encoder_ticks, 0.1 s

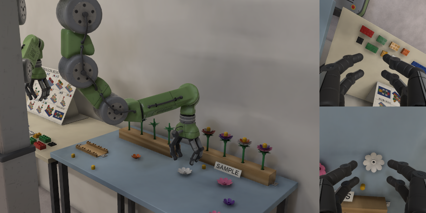R joints 23 -4 29 73 138 121 23, 448 -352 849, 0 0 -100, -4 100 0, 57, tips 18 -36 147, 18 36 146, -18 36 146, -18 -36 146. L joints 44 -34 78 65 126 140 15, 333 440 976, 0 0 -100, -38 93 0, 36, tips 18 26 147, 18 -26 147, -18 -25 147, -18 26 147. Torso joints 814. Base. Camera -650 -1084 1453, 75 59 -29, 62 -78 1
2307,2004,2373,2880,3621,3430,2313,57,18,-36,147,18,36,146,-18,36,146,-18,-36,146,2549,1663,2933,2786,3487,3635,2215,36,18,26,147,18,-26,147,-18,-25,147,-18,26,147,814,0,0,2048

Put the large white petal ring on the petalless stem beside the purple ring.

2307,2005,2366,2880,3627,3415,2322,57,18,-36,147,18,36,147,-18,37,146,-18,-36,146,2549,1662,2933,2786,3487,3635,2215,36,18,26,147,18,-26,147,-18,-26,147,-18,26,147,814,0,0,2048
